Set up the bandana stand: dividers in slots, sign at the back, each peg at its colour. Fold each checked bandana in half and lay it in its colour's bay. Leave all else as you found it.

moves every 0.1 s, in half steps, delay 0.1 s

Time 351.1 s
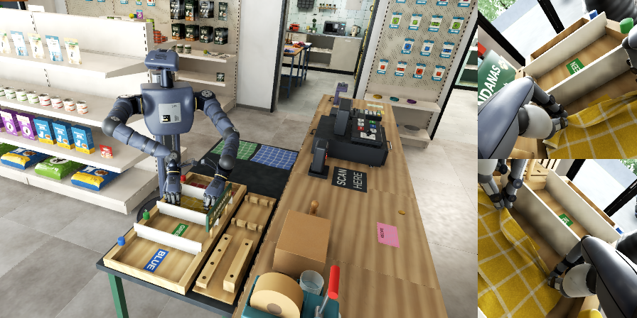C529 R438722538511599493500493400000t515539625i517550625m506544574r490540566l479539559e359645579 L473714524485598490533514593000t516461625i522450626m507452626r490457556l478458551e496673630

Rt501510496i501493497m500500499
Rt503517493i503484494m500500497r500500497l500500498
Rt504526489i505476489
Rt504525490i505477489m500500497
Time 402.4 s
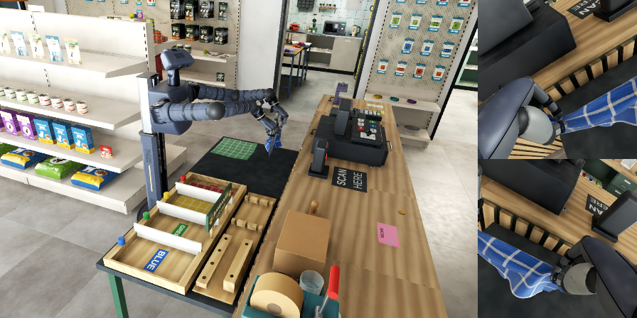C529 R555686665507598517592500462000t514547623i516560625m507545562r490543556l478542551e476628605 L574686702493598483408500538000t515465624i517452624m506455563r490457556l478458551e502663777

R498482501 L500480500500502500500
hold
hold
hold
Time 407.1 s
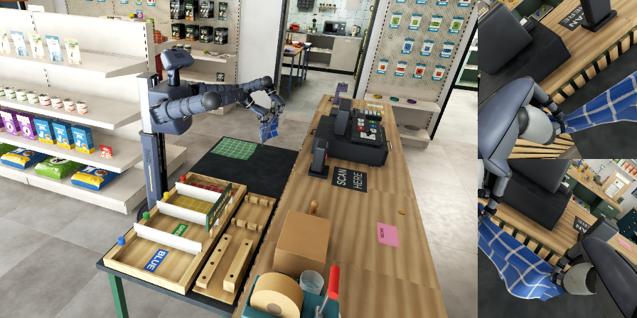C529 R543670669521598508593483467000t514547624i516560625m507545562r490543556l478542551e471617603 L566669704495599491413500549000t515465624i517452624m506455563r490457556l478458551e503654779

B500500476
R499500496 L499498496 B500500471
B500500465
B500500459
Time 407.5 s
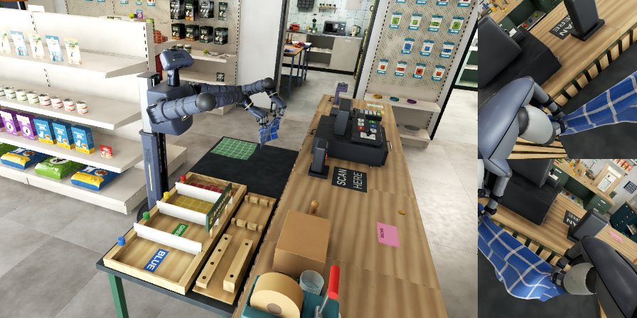C529 R541670659521597506590483461000t514547624i516560625m507545562r490543556l478542551e465617599 L566669691494599491417500555000t515465624i517452624m506455563r490457556l478458551e508654772

L500500498 B500500453
R499500498 B500500448
L499500498 B500500443
B500500439
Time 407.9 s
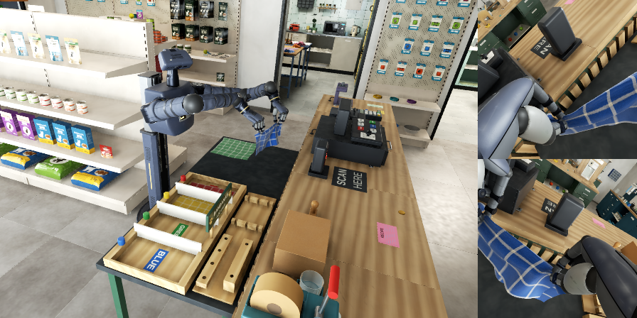C529 R534670638522598503584483448000t514547624i516560625m507545562r490543556l478542551e451617590 L564669667493599492426500567000t514465624i517452624m506455563r490457556l478458551e517654756

B500500434
B500500430
B500500426
L499498498 B500500423
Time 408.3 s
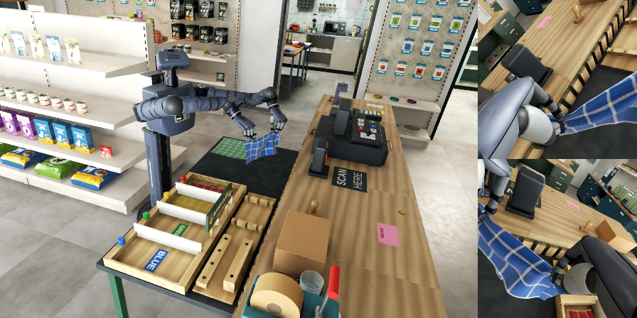C529 R520670612522598499572483432000t515547624i516560625m507545562r490543556l478542551e429617582 L555669635491599494440500580000t514465624i517452624m506455563r490457556l478458551e527654732

R498498500 B500500420
B500500418
R498498500 B500500416
B500500415
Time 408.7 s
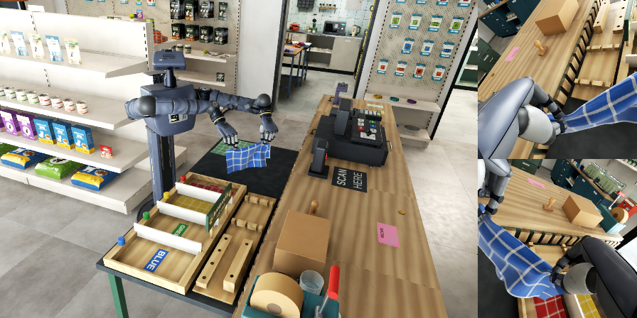C529 R496670586521598494554483417000t515547624i516560625m507545562r490543556l478542551e402617578 L536669599490599496461500592000t514465624i517452624m506455563r490457556l478458551e531654701

Rt501507497 B500500413
B500500413
B500500412
B500500413
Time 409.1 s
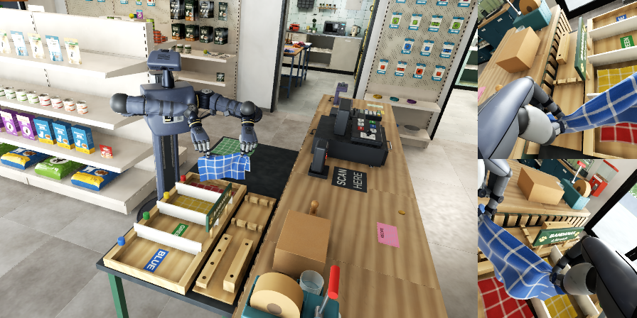C529 R465670564519598489531483406000t515546624i516560625m507545562r490543556l478542551e372617580 L507669567489599499486500599000t514465624i517452624m506455563r490457556l478458551e528654666

B500500414
B500500416
R500500502 L500500502 B500500418
B500500420
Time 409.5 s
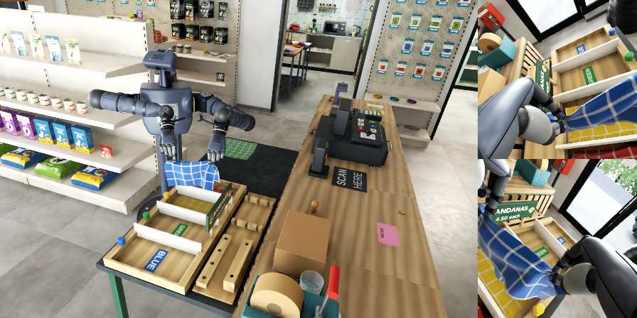C529 R429670551516597484506483402000t516546624i516560625m507545562r490543556l478542551e343617591 L470669543489599501511500599000t513465624i517452624m506455563r490457556l478458551e517654634

B500500423
B500500426
B500500430
B500500434
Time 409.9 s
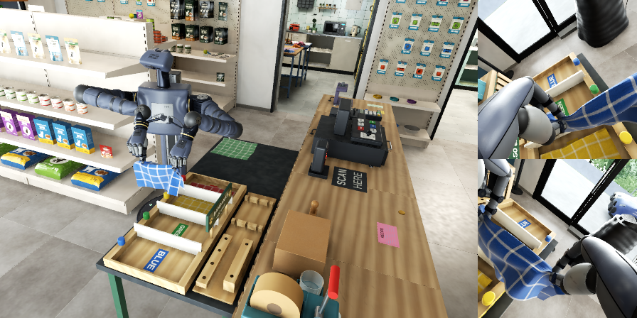C529 R396670548512597481484483403000t516546624i516560625m507545562r490543556l478542551e321617606 L434669531490599504533500594000t513465624i517452624m506455563r490457556l478458551e499654609

B500500439
B500500444
R502500500 L502498500 B500500449
B500500454
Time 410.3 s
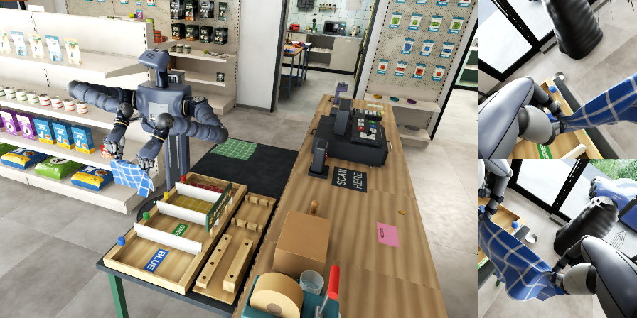C529 R370670551508597479467483407000t516546624i516560625m507545562r490543556l478542551e305617622 L404669527491599506549500587000t513465624i517452624m506455563r490457556l478458551e482654591

B500500460
R502498500 L502500500 B500500466
B500500472
L504500501 B500500478
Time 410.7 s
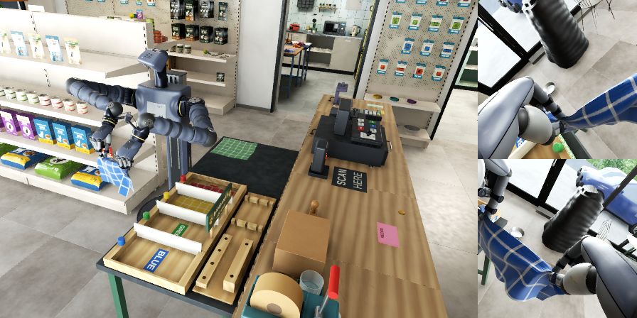C529 R354670555506597478457483411000t516546624i516560625m507545562r490543556l478542551e297617633 L385669527491599507559500581000t513465623i517452624m506455563r490457556l478458551e468654582

R502500500 B500500484
R502500499 L504500501 B500500490
B502500496
R502500500 B510500500
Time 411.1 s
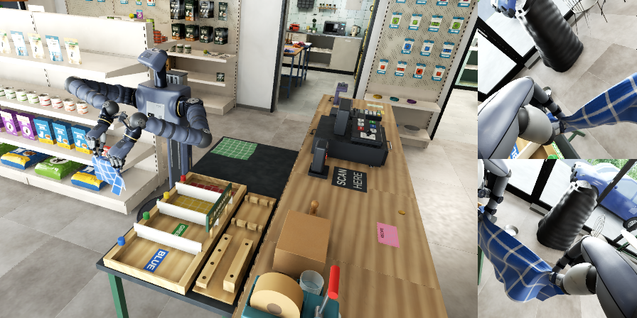C529 R348670556505597478453483413000t516546624i516560625m507545562r490543556l478542551e294617638 L378669528492599507562500578000t513465623i517452624m506455563r490457556l478458551e463654579

L500500498 B523500501
B537500501
B549500500
B556500500
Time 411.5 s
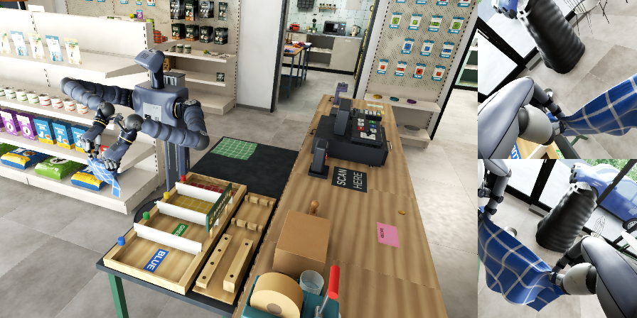C529 R344669547504597478453482413000t516546624i516560625m507545562r490543556l478542551e291617630 L375669518491599506562500578000t513465623i517452624m506455563r490457556l478458551e459654570

B559500500
B558500500
B553500499
B544500499
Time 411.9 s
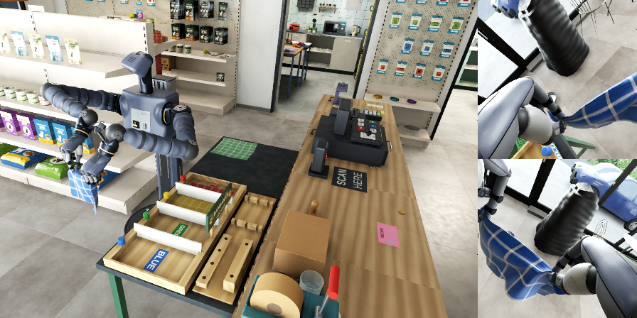C529 R335670523505598478453483413000t516546624i516560625m507545562r490543556l478542551e282617608 L365669494492599507562500578000t513465623i517452624m506455563r490457556l478458551e450654548

B532500500
B518500500
B506500503
B503500513
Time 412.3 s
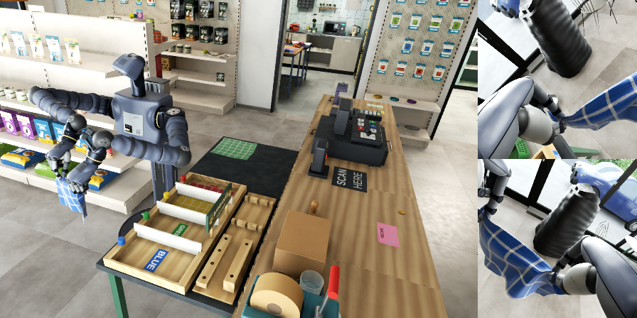C529 R330670511505598479453483413000t516546624i516560625m507545562r490543556l478542551e276617594 L360670483492599507562499578000t513465623i517452624m506455563r490457556l478458551e444654534

B507500528
R503500497 L503502497 B513500542
B517501554
R504504493 L504504493 B520501564
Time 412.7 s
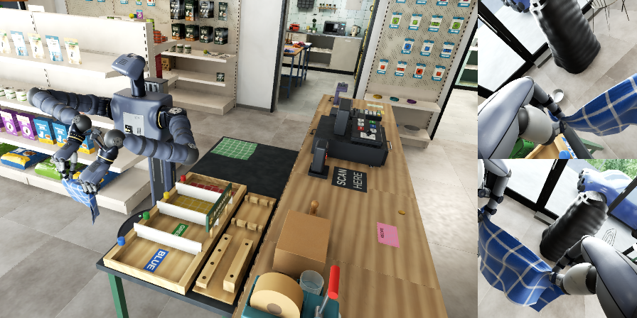C529 R341669505507597479461483410000t516546624i516560625m507545562r490543556l478542551e279617585 L374669479491599506555500583000t513465623i517452624m506455563r490457556l478458551e452654536

L506498501500498502500 B522501570
B524501574
R501498502 B524502576
L500502498 B523502575
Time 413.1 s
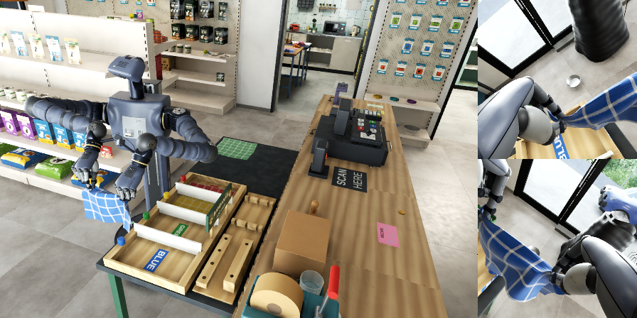C529 R371669491511597480481483403000t516546624i516560625m507545562r490543556l478542551e293617557 L408669473489599504536501593000t513465624i517452624m506455563r490457556l478458551e471655545

B521501568
B519501560
R495498503 B516501551
L496498501500500498500 B512501539
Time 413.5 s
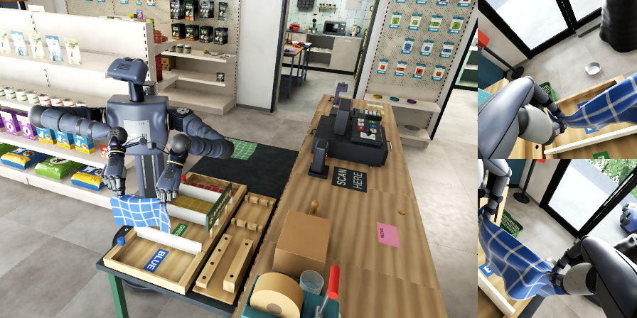C529 R400670484514598483500483401000t516546624i516560625m507545562r490543556l478542551e311617532 L441669473489599502517500599000t513465624i517452624m506455563r490457556l478458551e489655557

B508500524
R496498501 L494498501
R493498503
hold
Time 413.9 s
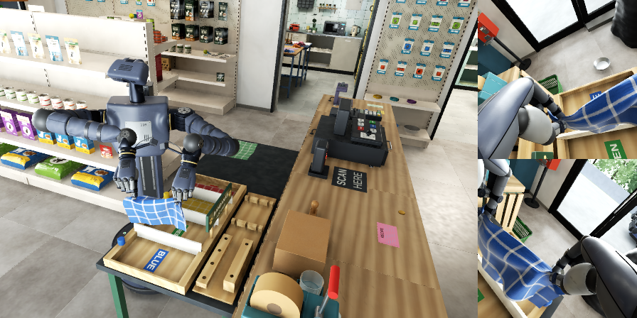C529 R409670482515598484506483402000t516546624i516560625m507545562r490543556l478542551e320617524 L450670475489599501511500599000t513465624i517452624m506455563r490457556l478458551e494654562

hold
R502500499
hold
hold
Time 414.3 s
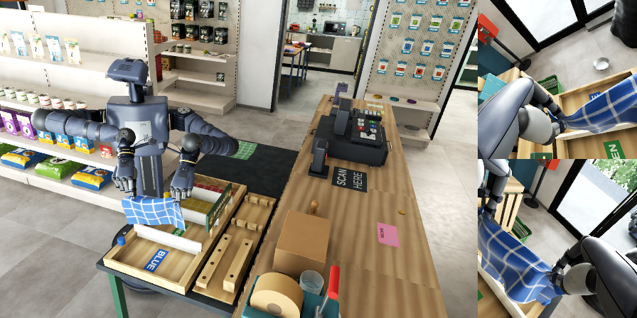C529 R409670483515597484506483402000t516546624i516560625m507545562r490543556l478542551e319617524 L450669475489599501511500599000t513465624i517452624m506455563r490457556l478458551e494654562

hold
hold
hold
hold
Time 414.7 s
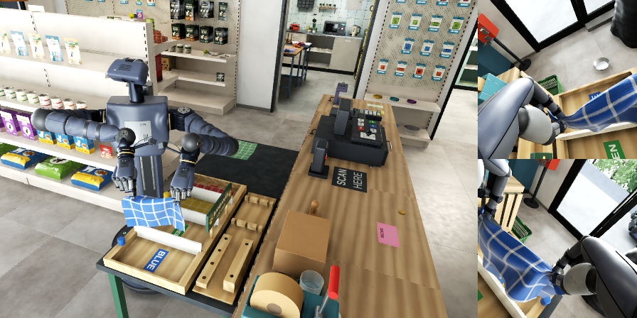C529 R409670483515597484506483402000t516546624i516560625m507545562r490543556l478542551e319617524 L449669475489599501511500599000t513465624i517452624m506455563r490457556l478458551e494654562

hold
hold
hold
hold
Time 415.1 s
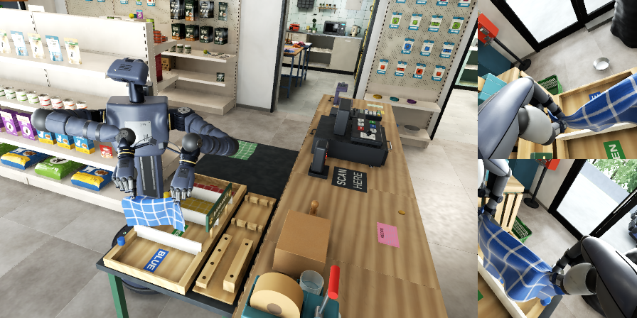C529 R409670483515597484506483402000t516546624i516560625m507545562r490543556l478542551e319617524 L450669475489599501511500599000t513465624i517452624m506455563r490457556l478458551e494654562

hold
hold
hold
hold
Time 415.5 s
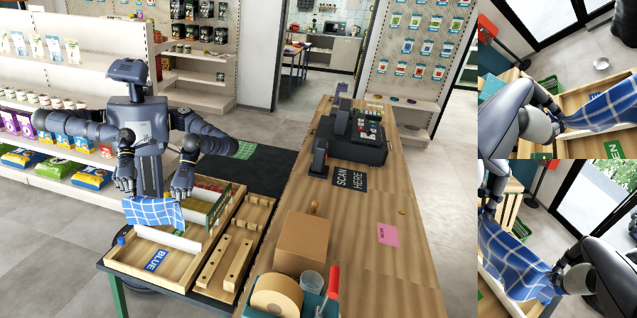C529 R409670483515597484506483402000t516546624i516560625m507545562r490543556l478542551e319617524 L450669475489599501511500599000t513465624i517452624m506455563r490457556l478458551e494654562

hold
hold
hold
R502500500500502500500 L501500496500502500500
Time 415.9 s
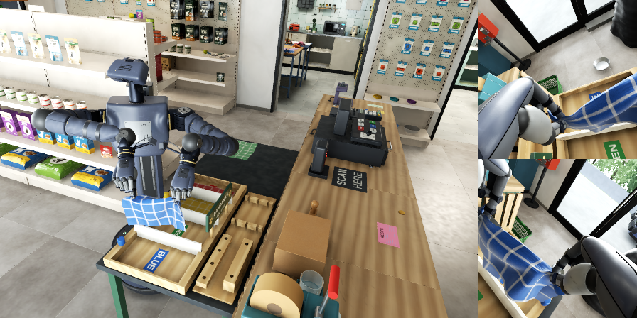C529 R409670483515597484506483402000t516546624i516560625m507545562r490543556l478542551e319617524 L450669475489599501511500599000t513465624i517452624m506455563r490457556l478458551e494654562

R504502499500504500500 L502502492500504500500
R507504497498506500500 L504504484500508500500
R510506494498508501500 L505506479500510500500
R514506491498510501500 L506506473498512500500
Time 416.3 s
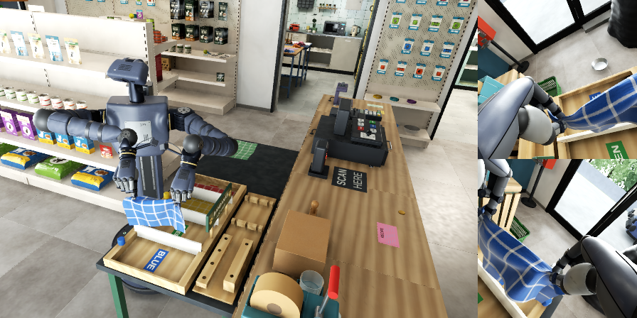C529 R410670482515597483502482402000t516546624i516560625m507545562r490543556l478542551e321617524 L450670472489599502515500599000t513465624i517452624m506455563r490457556l478458551e493654561

R517506490498514501500 L509506469499514498500
R517506490498514501500 L510506467500516498500
R516508492498514501500 L509506469500516500500
R514512491498512501500 L506510473498514500500
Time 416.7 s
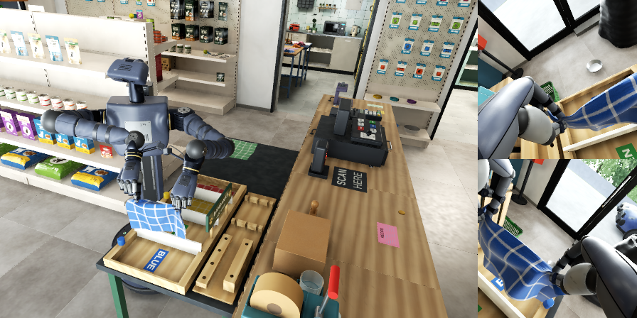C529 R413672480512597480493481402000t516546624i516560625m507545562r490543556l478542551e328618523 L452671466491600503525499597000t513465624i517452624m506455563r490457556l478458551e489654557

R514514493496510501500 L506514477499512498500
R509520496496506501500 L506520485499508498500
R506526499496504501500 L504526493498504500500
R503532503496502501500 L502532499
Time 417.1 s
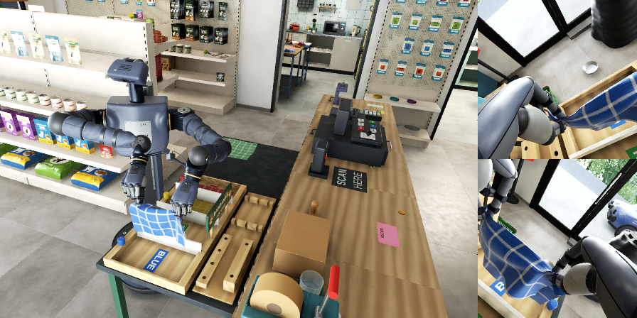C529 R415675478510597477487478403000t516546624i516560625m507545562r490543556l478542551e334619523 L454675462492600503533500594000t513465624i517452624m506455563r490457556l478458551e486654554

R503534505496502499500e511510498 L501534502
R502534509496500499500 L503532507
R504528511496500501500 L504528509500502500500
R505522515498502501500 L505522514
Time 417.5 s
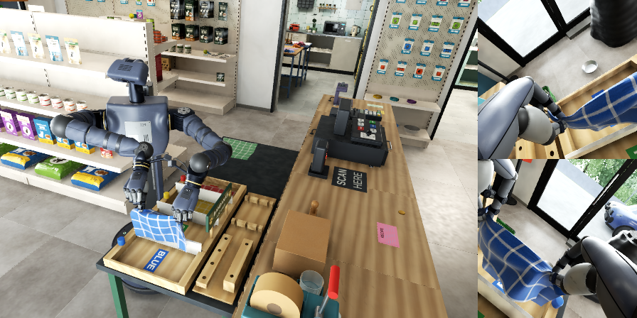C529 R416682480510596474487475404000t516546624i516560625m507545562r490543556l478542551e336622523 L454682462492600502533501594000t513465624i517452624m506455563r490457556l478458551e487658556

R508516520 L506516520
R510510527500502500500 L509508523500502500500
R510506529 L509504525
R510504529500504500500 L508504527502504500500
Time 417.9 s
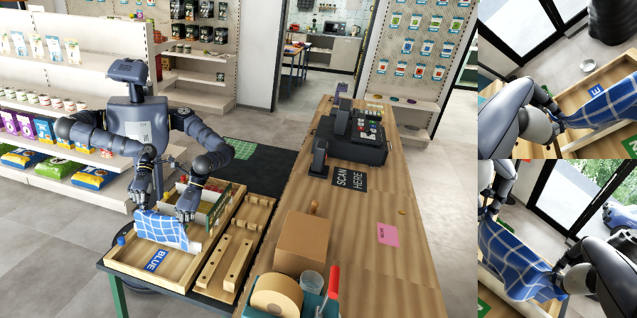C529 R418686484509596473485474405000t516546624i516560625m507545562r490543556l478542551e339624523 L456685466492600503535501594000t513465624i517452624m506455563r490457556l478458551e490661559

R512504529 L508506527
R512504529 L509506525500504500500
R510504529500502500500 L511504525e522498522
R510504527500504500500 L509502523500502500500
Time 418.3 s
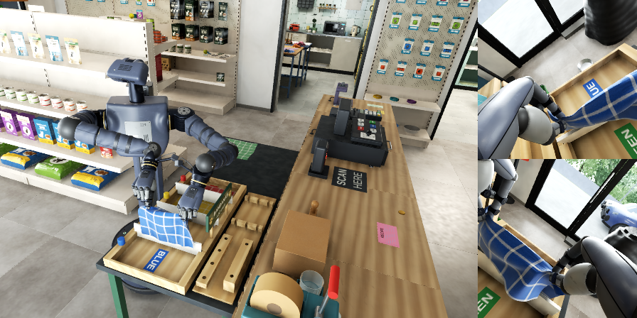C529 R420686490508596473484474405000t516546624i516560625m507545562r490543556l478542551e342624523 L457686472492600503537500593000t513465624i517452624m506455563r490457556l478458551e494663563

R509504523 L506502520502502500500
R507502516e507516497 L505502514
R504500509e501522494 L502502509500502500500
R499500504
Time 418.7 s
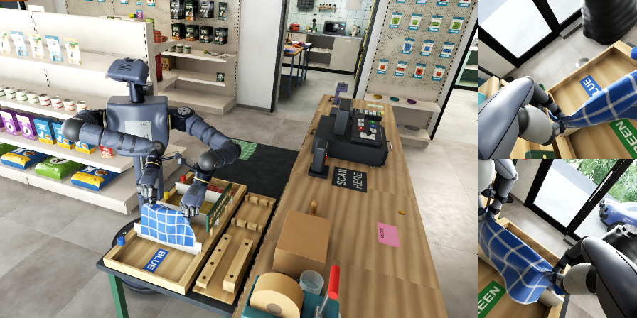C529 R422687495508596472482474405000t516546624i516560625m507545562r490543556l478542551e345625524 L459687475492600504538500592000t513465624i517452624m506455563r490457556l478458551e497663567

hold
hold
R500500500
hold
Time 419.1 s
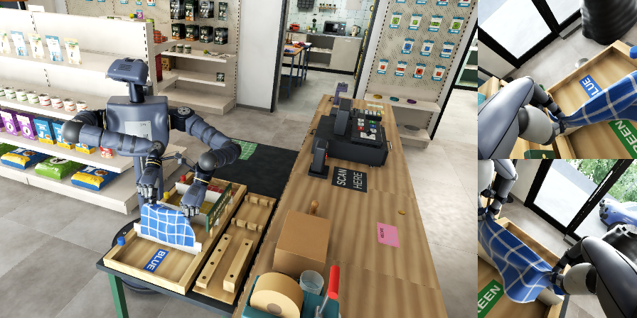C529 R422687495508596473482474405000t516546624i516560625m507545562r490543556l478542551e345627523 L459687476492600504539500592000t513465624i517452624m506455563r490457556l478458551e498663567

hold
hold
hold
hold
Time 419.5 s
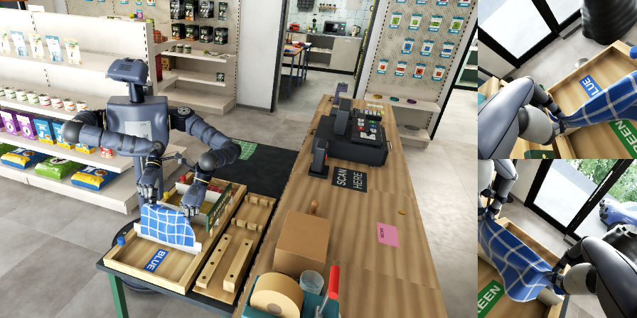C529 R422687495508596473482474405000t516546624i516560625m507545562r490543556l478542551e345627523 L459687476492600504538500592000t513465624i517452624m506455563r490457556l478458551e497663567

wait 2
R500502502 L500502500
R500506502e501518496 L500506500
R500512500e499526494 L500512500
R500518498e499528494 L500516500
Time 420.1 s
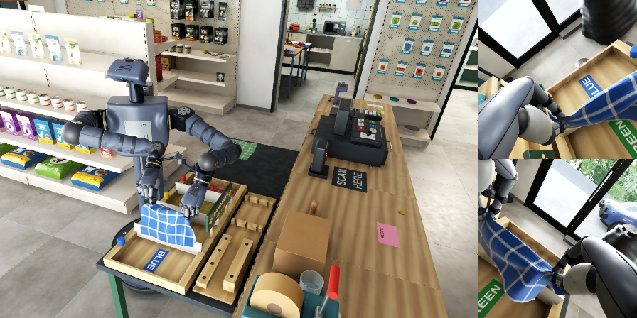C529 R422688495508596473482474405000t516546624i516560625m507545562r490543556l478542551e345628523 L459688476492600504538500592000t513465624i517452624m506455563r490457556l478458551e497663567

R499520498e501520496 L500520500
R498522500e501520496 L500524500
R498522500e503518497 L498524500
R498524500e502512499 L499524498
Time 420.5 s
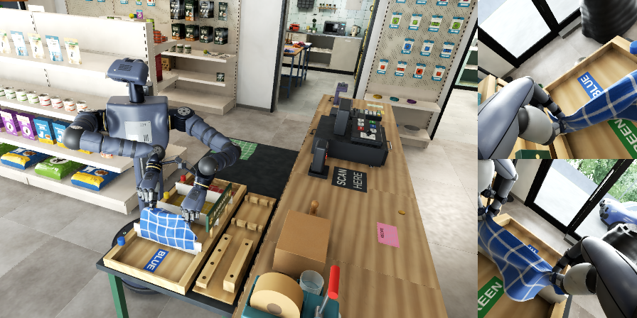C529 R422692495508596473482474405000t516546624i516560625m507545562r490543556l478542551e345633522 L459692476492600504538500592000t513465624i517452624m506455563r490457556l478458551e498665568

R499522496 L499522496
R497518493 L497520495
R496514489502500500500 L496514491500498500500
R493512484 L495510486
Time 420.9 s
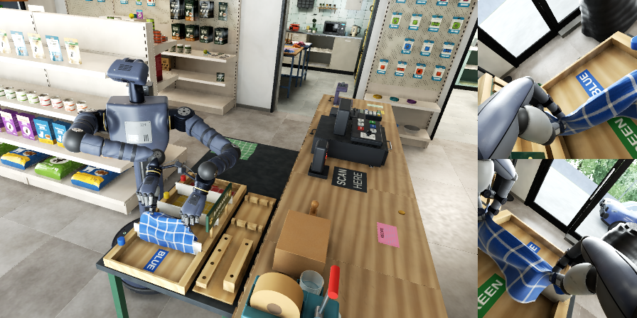C529 R421697494508596473482474405000t516546624i516560625m507545562r490543556l478542551e345636521 L458697475492600504538500592000t513465624i517452624m506455563r490457556l478458551e497667568

R491508479502498499500 L492506482
R489504477502498499500 L491504479
R489504477504498499500 L492504480500498500500
R491504477 L492506480
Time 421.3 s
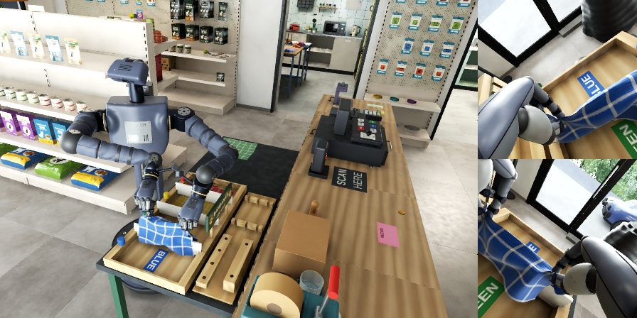C529 R420699489508596475483476404000t516546624i516560625m507545562r490543556l478542551e342637520 L457698470492600504538500593000t513465624i517452624m506455563r490457556l478458551e494668565

R491508477504500499500 L492508480498498500500
R491510477504498499500 L491510479498498500500
R491512477504498499500 L492512480498498500500
R491512477504498499500 L492512480498498501500
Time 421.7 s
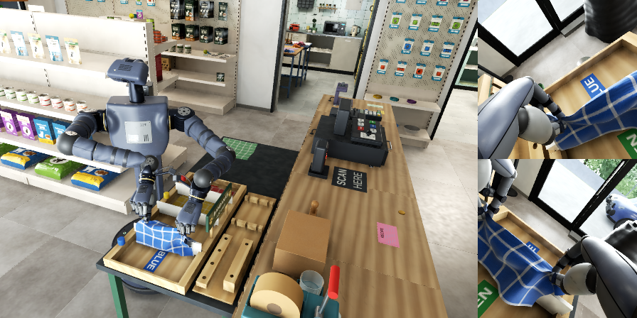C529 R418700484509597478484480403000t516546624i516560625m507545562r490543556l478542551e339639520 L455700466492600503536500593000t513465624i517452624m506455563r490457556l478458551e491668562

R491514477504498499500 L494514480
R491514477504498499500 L492516482498498500500
R491516477504500499500e494504499 L492518482498498500500
R491518477504500499500 L494518482
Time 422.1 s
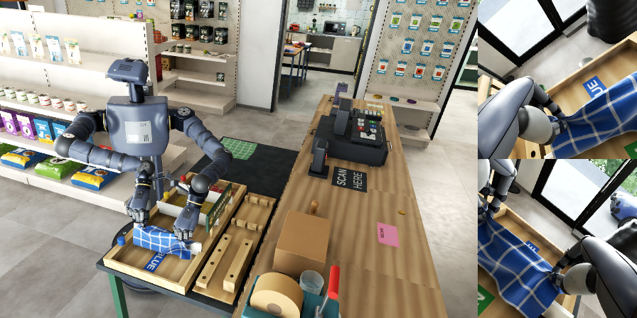C529 R416704480510598482485483403000t516546624i516560625m507545562r490543556l478542551e337641519 L454703462491600502535502594000t513465624i517452624m506455563r490457556l478458551e488669559

R492518480504498499500 L492518482498498501500
R492520480504498499500 L494520482
R494518482 L493518484
R493514484502498499500 L495514486498500500500
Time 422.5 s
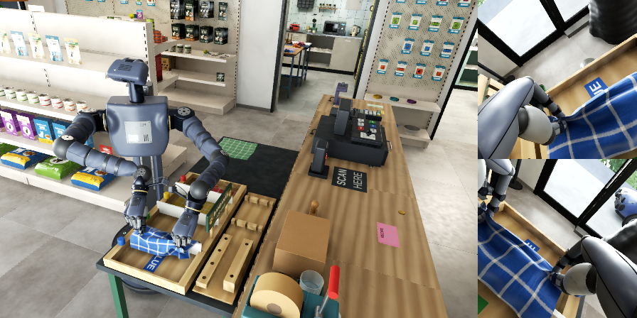C529 R415708475511598485486486402000t516546624i516560625m507545562r490543556l478542551e336643519 L453708458491600501534503594000t513465624i517452624m506455563r490457556l478458551e484670557

R496510491 L496510491
R497506493502500500500 L497506495
L499502498
R500500500
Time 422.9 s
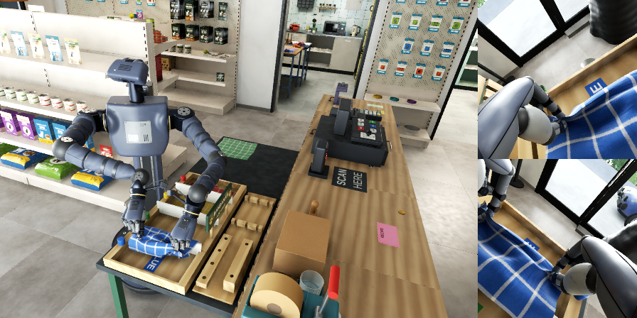C529 R414710473511598486486488402000t516546624i516560625m507545562r490543556l478542551e335644518 L452710456491600500534503594000t513465624i517452624m506455563r490457556l478458551e482671555

hold
hold
hold
hold
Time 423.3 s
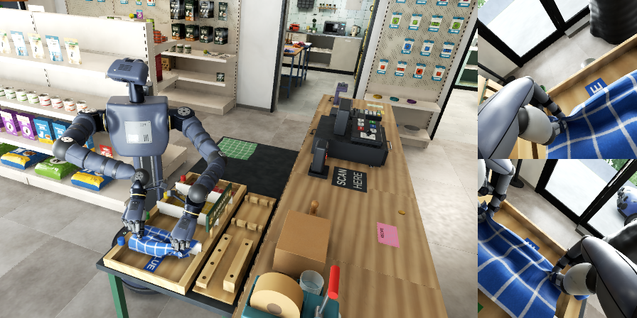C529 R414710473511598486486488402000t516546624i516560625m507545562r490543556l478542551e335644518 L452710456491600500534503594000t513465624i517452624m506455563r490457556l478458551e482671555

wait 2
R499502498 L500502500
R499506498502498500500 L499506496
R497512493504496501500 L496512493500498502500
R495516488504494501500 L495516488498498501500
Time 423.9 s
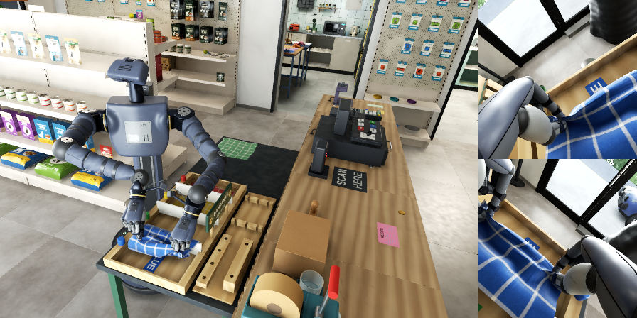C529 R414711473511599487487489401000t516546623i516560625m507545562r490543556l478542551e335645518 L452711455491600500534503594000t513465624i517452624m506455563r490457556l478458551e482671555

R493516486504494501500 L495518488
R495516486504496501500 L495516488
R495514488502496500500 L496514489498500501500
R496512489502496500500 L498512491
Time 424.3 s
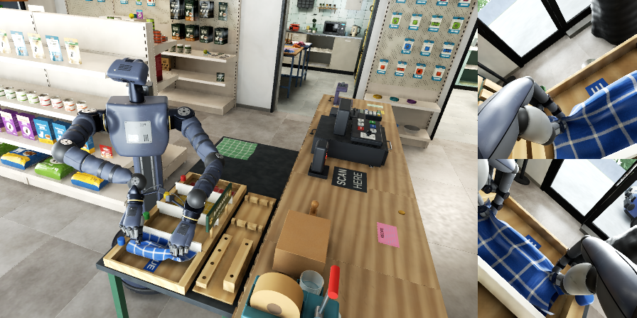C529 R413714470510599491491492401000t516546623i516560625m507545562r490543556l478542551e334647518 L451714453490599499533505594000t513465624i517452624m506455563r490457556l478458551e479672554

R496508491 L497510493498500500500
R497508493 L496508493498500500500
R497506493 L497508493
R497506493502498500500 L497506495
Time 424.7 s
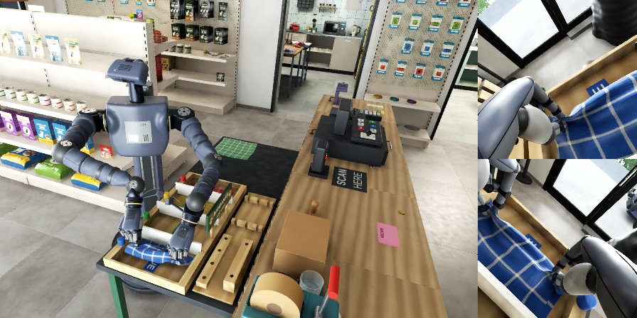C529 R412716468510599491492492401000t516546623i516560625m507545562r490543556l478542551e333648518 L450716451490599497533506594000t513465624i517452624m506455563r490457556l478458551e477673553

R499504496 L499504496
R499504498 L499502498498500500500
hold
L500500500
